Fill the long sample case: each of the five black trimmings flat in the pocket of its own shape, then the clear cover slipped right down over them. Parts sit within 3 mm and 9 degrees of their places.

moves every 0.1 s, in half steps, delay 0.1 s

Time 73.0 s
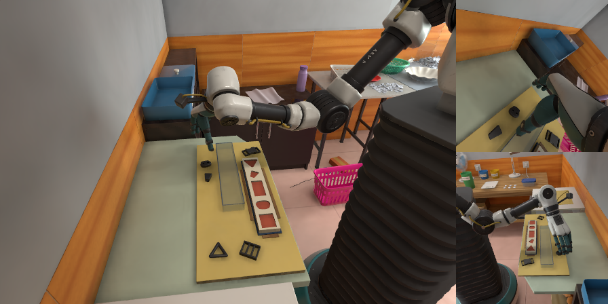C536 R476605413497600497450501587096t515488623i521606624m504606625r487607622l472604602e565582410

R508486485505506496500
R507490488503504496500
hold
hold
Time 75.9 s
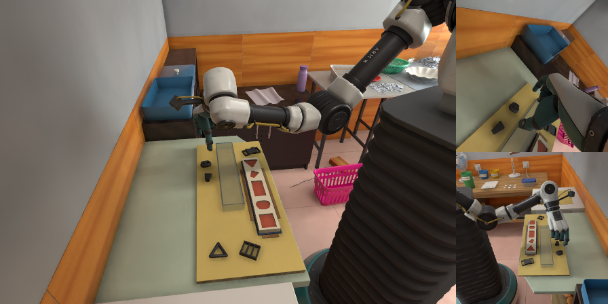C536 R478604411500600500461500592046t515502624i515583617m506544574r490540566l478539560e563580404

R501564502501512502500t500511484i500498494
R502566499t500511487i500497499
R502558499500502500500t500503500i501495499l501500499
R503540501t500509503i502487496m500500498r500500498l501500497
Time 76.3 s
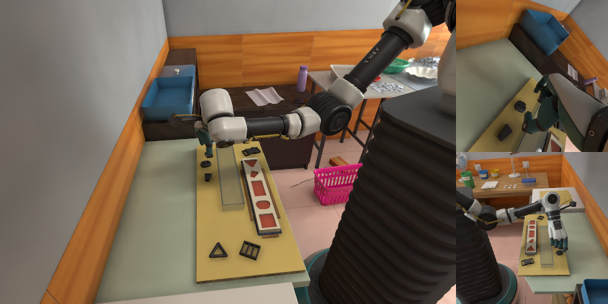C536 R477617411500600500468500595028t516516608i516576608m506544574r490540566l478539560e564580404

R504524500t501502498i500499500m500500501r499500500l501500500
R504508498t500500495m500500501r500500501
Rt500497495i499506502m500500501l500500501
Rt500500498
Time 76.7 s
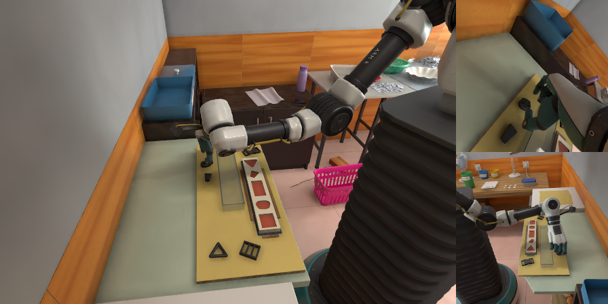C536 R477622411500600500468500595024t516519608i517572607m506544575r490540566l479539560e565581404

Ri500501500
hold
R502502499
R502514499500496500500
R503524501500494500500
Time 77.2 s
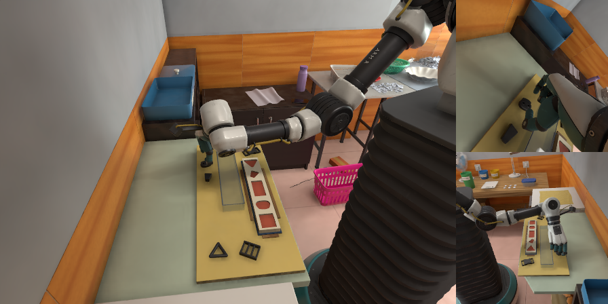C536 R477623411500600500468500595024t516520606i517574607m506544574r490540566l479539560e565581404

R503530501500494500500
R502526499501496502500
R504520498
R504510498
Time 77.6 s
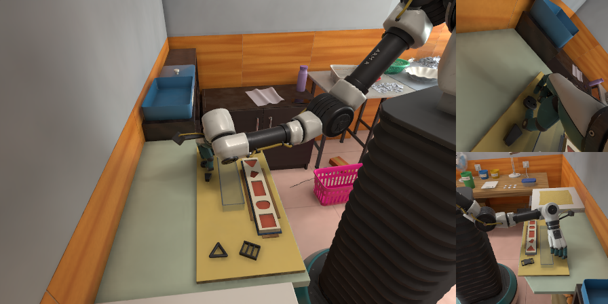C536 R477629411500600500464500593024t516520606i517574607m506544574r490540566l479539560e566582404

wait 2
Ri500499500
Rt501504500i501495500
hold
Ri500495500
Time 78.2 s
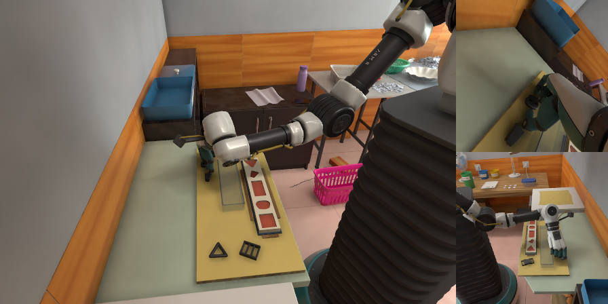C536 R477630411500600500464500593022t516520606i517572607m506544574r490540566l479539560e566582404

Rt500503500i500495500
Ri500495500
Rt500502500i501495500
Rt500499500i500499500
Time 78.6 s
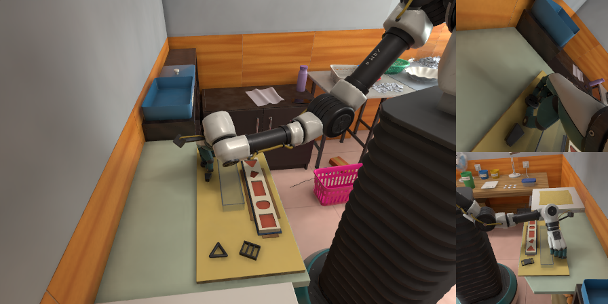C536 R477630411500600500464500593015t517525606i517566608m506544574r490540566l479539560e566582404

Rt500501499i500498499m500500499r500500498l500500499
Rt500504498i500497498m500500497r500500497l500500497
Rl501500497
Rt501505499i501495498m500500497r500500497
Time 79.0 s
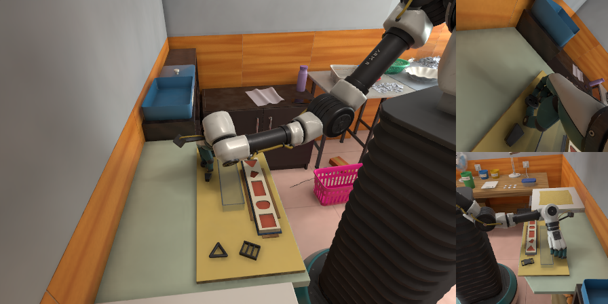C536 R477630411500600500464500593013t517526606i517565607m506544572r490540564l479539558e566582404

Rm500500497r500500497l501501498
Rt500503499m500500497l500500498
Rm500500497r500500497l500500498
Rm500500497r500500497l500500498
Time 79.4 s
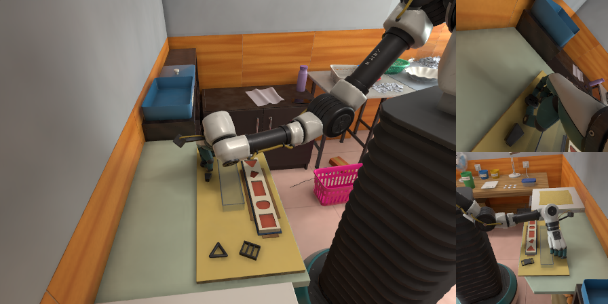C536 R477630411500600500464500593013t518527606i518565607m506544569r490540561l479540555e566582404

R502494499
R502488499m500500497r500501497l500501498
R504480498500498500500
R506470495500492500500
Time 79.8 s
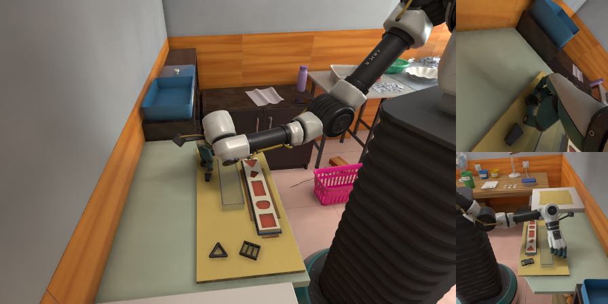C536 R477629411500600500464500593013t518527607i518565607m506544565r491540558l479540553e566582404

R511464490500484500500m500501498r499501499l500501499
R518466482500470500500
R523472474500456500500
R528480467500446500500r500502499l500501499
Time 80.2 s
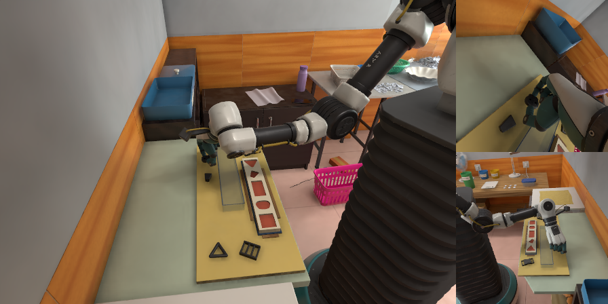C536 R479623409500600500450500587013t518527607i518565607m506545563r490541557l478541552e569584405

R533484462500440500500
R535488461500438500500
R533490462500436500500
R533492462500436500500
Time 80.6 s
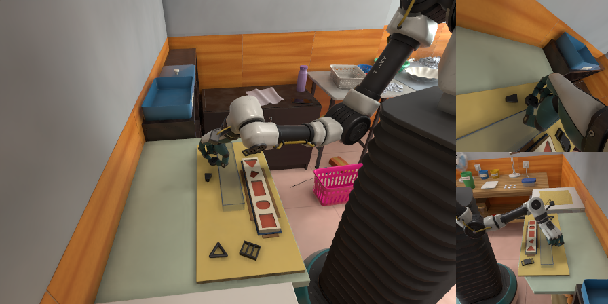C536 R486620401500600500419500558013t518527607i518565607m506545563r490543556l478542551e580590407

R533494462500436500500
R534496459500436500500
R533496462500436500500
R533496462500436500500
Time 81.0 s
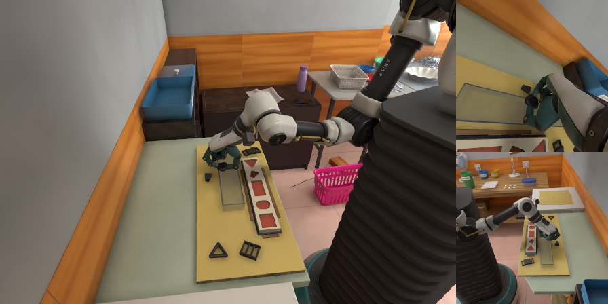C536 R492620394500600501401500516013t518527607i518565607m506545563r490543556l478542551e589594410

R533494462500436500500
R532496460500436500500
R533496462499436498500
R533496462499436498500
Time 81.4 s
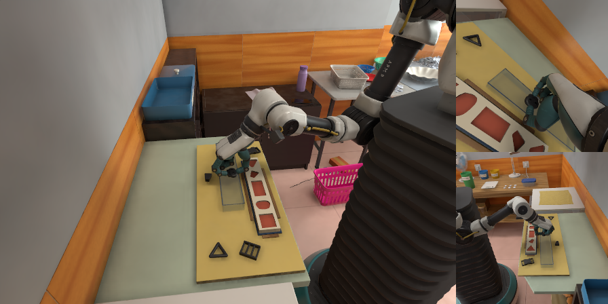C536 R498620386499600501404500471013t518527607i518565607m506545563r490543556l478542551e594595413

R533498462499436498500
R533500462499436498500
R533498462500436500500
R531498463500436500500
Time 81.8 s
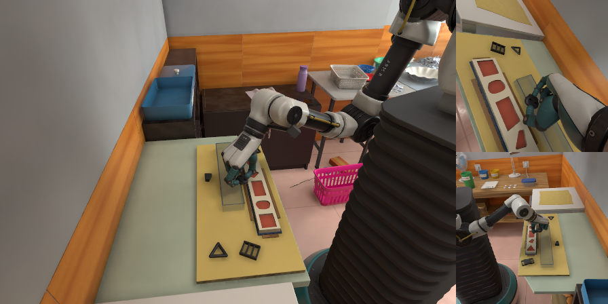C536 R505620378499600501427500432013t518527607i518565607m506545563r490543556l478542551e594595417

R530500461499436498500
R530500461499436498500
R532500460499436498500
R533502462499438498500
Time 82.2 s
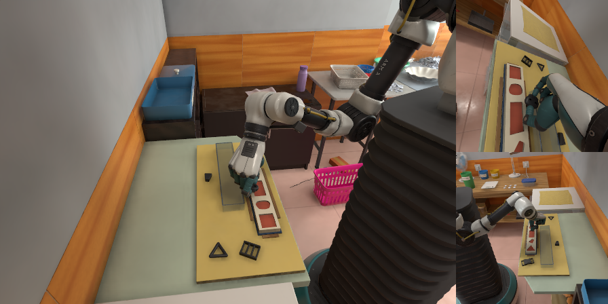C536 R511620371499600500464500407013t518527607i518565607m506545563r490543556l478542551e590594417

R530502466499442498500
R524506471500452500500
R518508478500462500500
R513510485502476499500
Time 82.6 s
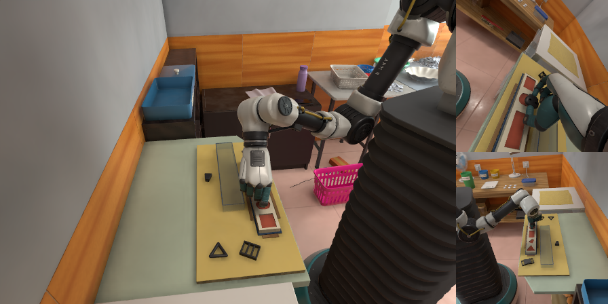C536 R517621364499600500502500400013t518527607i518565607m506545563r490543556l478542551e586593411

R507512492502488499500
hold
hold
hold
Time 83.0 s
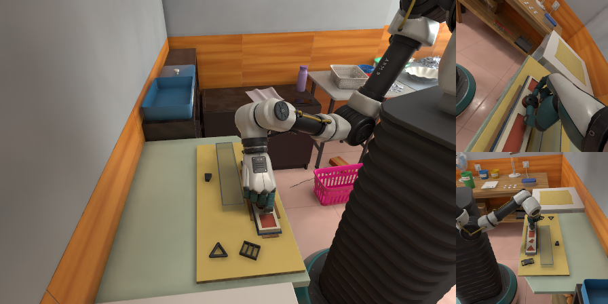C536 R518624363500600501510501401013t518527607i518565607m506545563r490543556l478542551e585593409

R502504499
R502508499
R502510499499502498500
R502508499
hold
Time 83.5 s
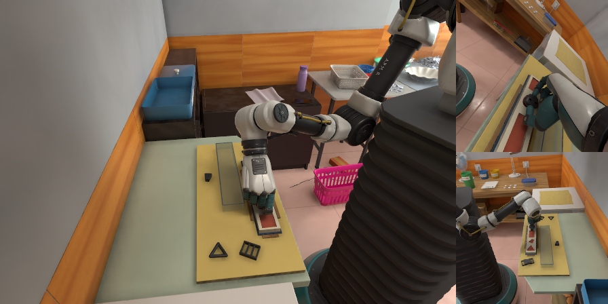C536 R518625363500600500510500400013t518527607i518565607m506545563r490543556l478542551e586593409

hold
hold
R502498499t499501499i500497499
Rt501500500i500499500
Rt500498500i500502500
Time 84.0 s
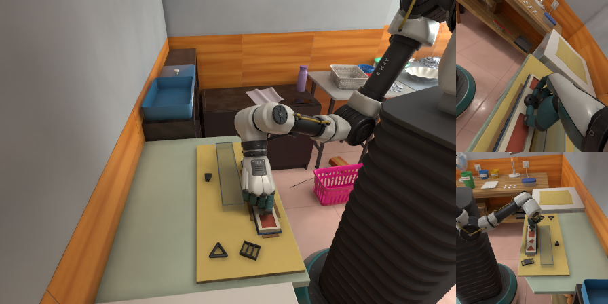C536 R518626363500600500509500400013t518527607i518565607m506545563r490543556l478542551e586593409

Rt500496500i500504500
Rt499490501i499511500m500499503r500499502l500499501
Rt497488501i498513500m500500506r500497503l501497503
Rt496490501i498513500m500500506r500498506l501498506
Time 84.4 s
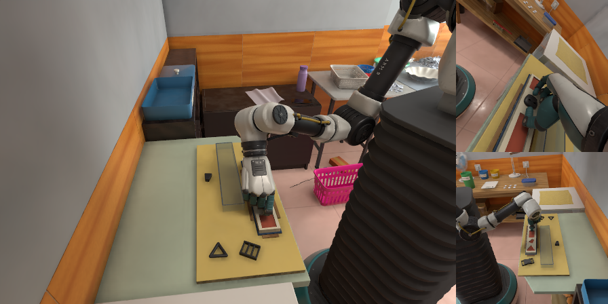C536 R518626363500600500509500400019t517523607i517570607m506544563r490543556l478542551e586593409

Rt496494500i498509499m500500506r500499504l500499504
Rt500496499i500501500m500499505l500500503
Ri501497500m500499504r500500502l500500502
R500496500i501495500m500500503
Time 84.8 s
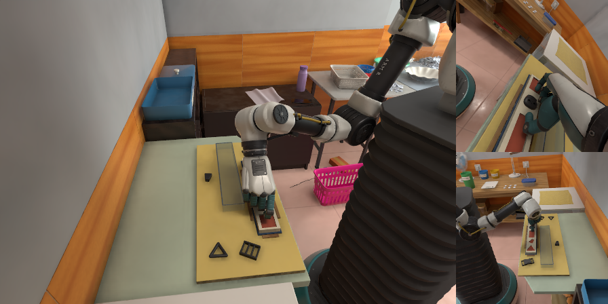C536 R518626363500600500509500400034t514514607i515583607m506544571r490541561l478540556e586593409

R500488500i500497500r500500502l500500502
R494476492t502499499r500500502
R482468475t501502499r500500502
R461472455501502502500r500500502l501500501
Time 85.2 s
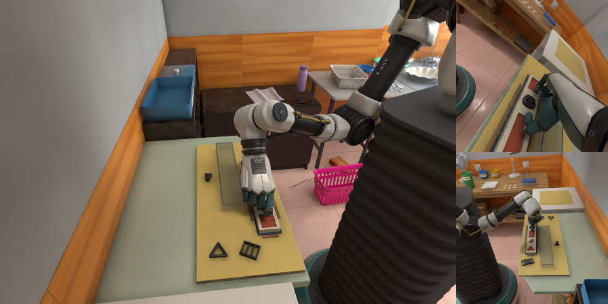C536 R517624363500600500509500400032t515513608i516578607m506544574r490541564l478540558e585592409

R438482430500504500500
R422492415500504500500t500501500
R415500410500504500500
R423502417499504503500
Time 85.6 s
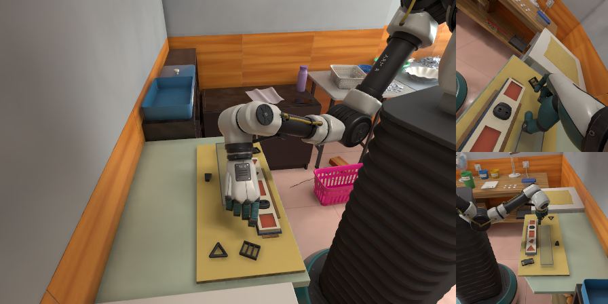C536 R505621350501600500507500400030t516516607i516578607m506544574r490541566l479540559e574585396

R435502429499504503500
R455500448499504503500
R470498465
R485498483
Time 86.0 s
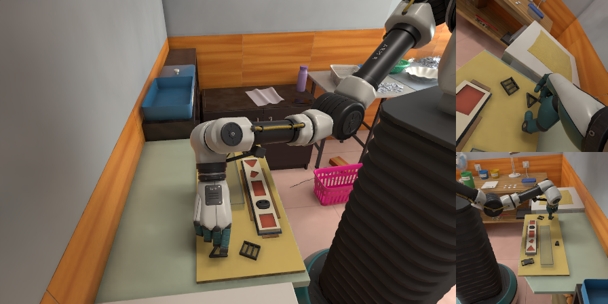C536 R491622335501600500505500400030t516516607i516578607m506544574r490541566l479540559e561571385

hold
R501498497
hold
hold
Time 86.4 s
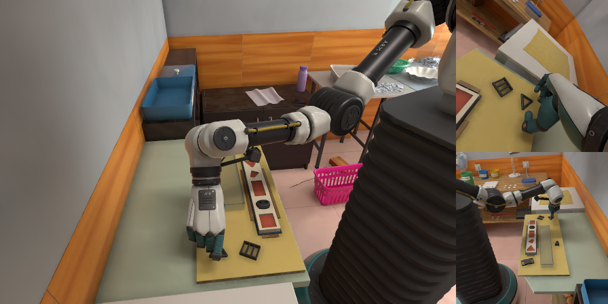C536 R489622333500600500504500400030t516516607i516578607m506544574r490541566l479540559e559568384

R504506498
R504518498
R504528498
R502530499
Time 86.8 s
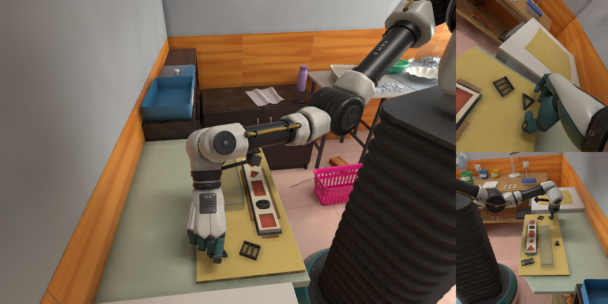C536 R489625333500600500504500400030t516516607i516578607m506544574r490541566l479540559e559568384

R503524501
R503516501
R502506499
hold
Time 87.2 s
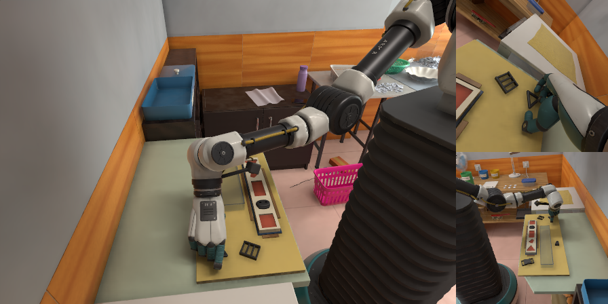C536 R489630333500600500504500400030t516516607i516578607m506544574r490541566l479540559e558567384

R504498498
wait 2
Rt500505499i500495500
hold
Rt501506499i501495500
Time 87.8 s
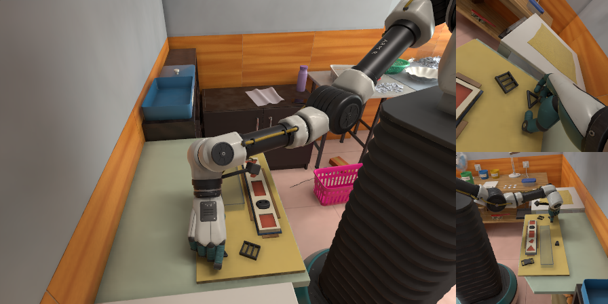C536 R489630333500600500504500400027t516518607i516576607m506544574r490541566l479540559e558567383

Ri501495500
hold
Ri500495500
Rt499498500i500499500
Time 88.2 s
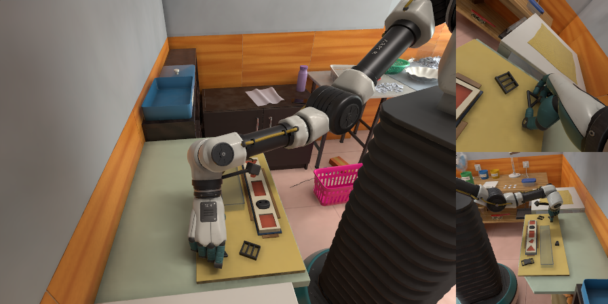C536 R489630333500600500504500400020t517522606i517571607m506544574r490541566l479540559e558567383

R503498501t499500500i500498499m500500498r500500499l500500499
R503500501t499502500m500500497r500500497l500500497
Rt500504499i500496499m500500497
R502500499m500500497r500500497
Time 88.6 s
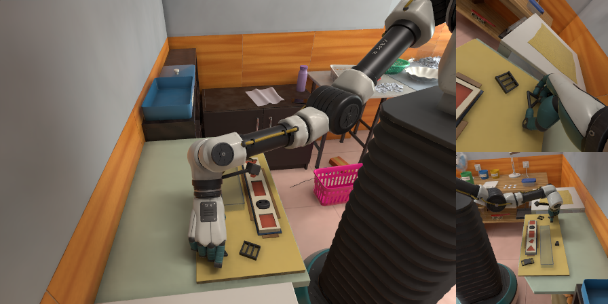C536 R489630333500600500504500400020t516522606i517570607m506544572r490541564l479540557e558567384

Rm500500497r500500497l501501498
Rm500500497l501501498
Rm500500497r500500497l500501498
hold
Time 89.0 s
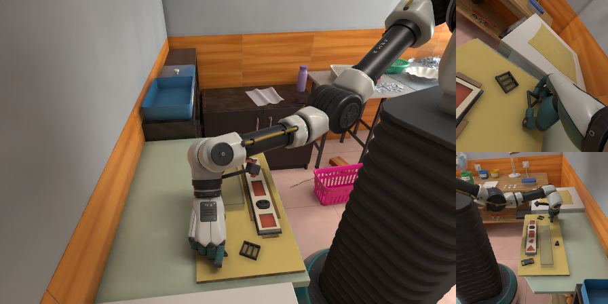C536 R489630333500600500504500400019t517523606i517570607m506544568r490541560l479541554e558567383

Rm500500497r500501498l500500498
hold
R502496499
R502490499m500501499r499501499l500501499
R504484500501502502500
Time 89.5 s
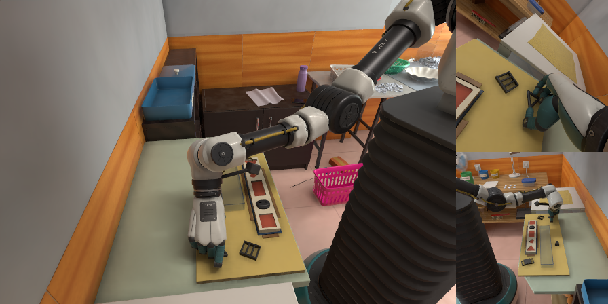C536 R489630333500600500504500400019t517523606i517570607m506544565r490541558l479541553e558567383

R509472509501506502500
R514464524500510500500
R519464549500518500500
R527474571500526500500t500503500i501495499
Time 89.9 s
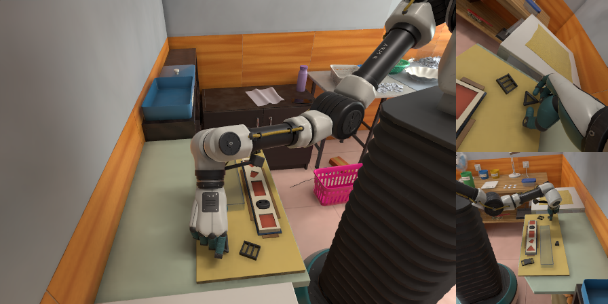C536 R490625336499600500499500400017t517524605i517567607m506545565r490542558l478542552e561572385

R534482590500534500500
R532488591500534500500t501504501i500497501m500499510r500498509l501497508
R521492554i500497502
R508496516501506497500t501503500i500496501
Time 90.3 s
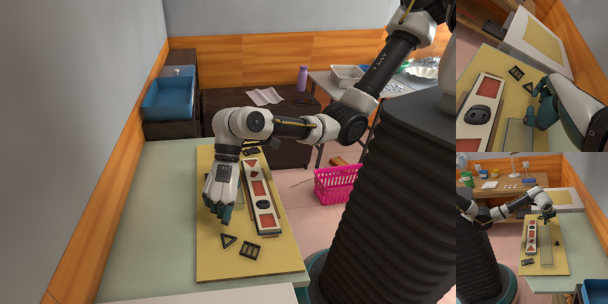C536 R496622354499600500477499403011t517527606i518564607m506544569r490540562l479540556e573585398

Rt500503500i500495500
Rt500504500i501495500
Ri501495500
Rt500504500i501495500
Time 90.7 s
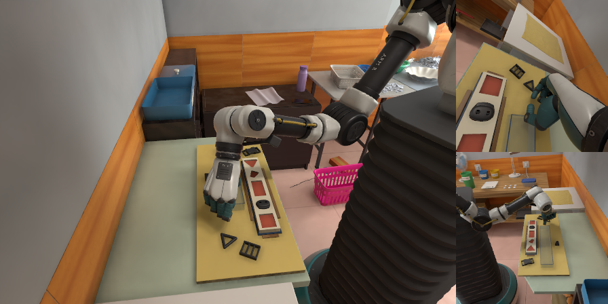C536 R496622354500600500477500403004t517531606i518558608m506544574r490540566l479539560e574586400

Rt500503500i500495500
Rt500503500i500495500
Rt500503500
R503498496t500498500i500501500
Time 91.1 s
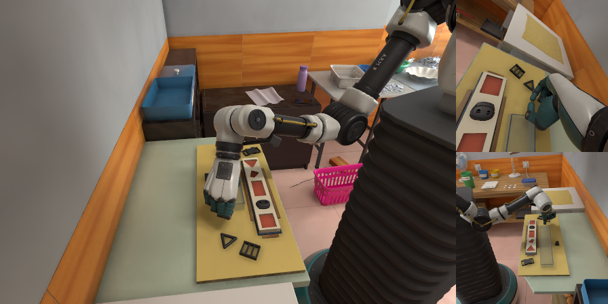C536 R496622354500600500477500403000t517535606i519553608m506544574r490540566l479539560e574586400

R502496490500502500500t500492502i499510500
R499496480500504500500t498486502i497520500
R496496464500506500500t497483501i497521500
R495496452500508500500i498517499
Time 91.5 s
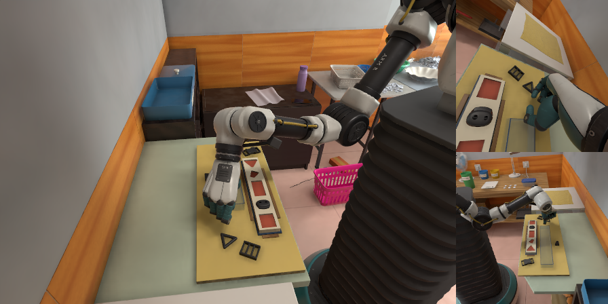C536 R496622352500600500475500403014t517526608i517566608m506544574r490540566l479539560e574586398

R495496443501508502500t499493499
R496496444501508502500
R497498457499508503500i500501500
R499496474t501499499
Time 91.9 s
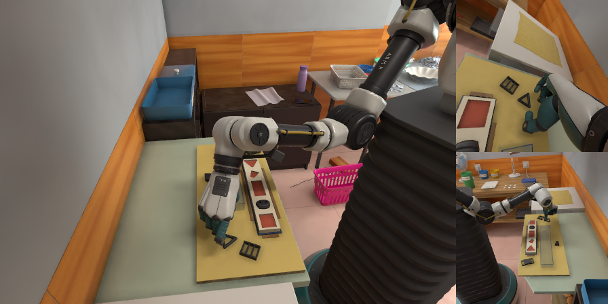C536 R494622341500600500470500405029t515516607i516578607m506544574r490540566l479539560e574583389

R501496488500502500500
hold
hold
hold
R502508499
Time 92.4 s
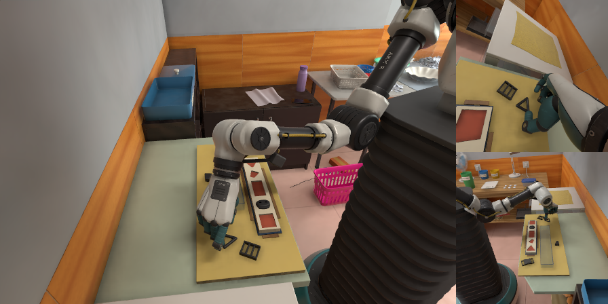C536 R494622338500600500468500405030t516516607i516578607m506544574r490540566l479539560e574581387

R502520499
R502530499
R502532499
R502524499
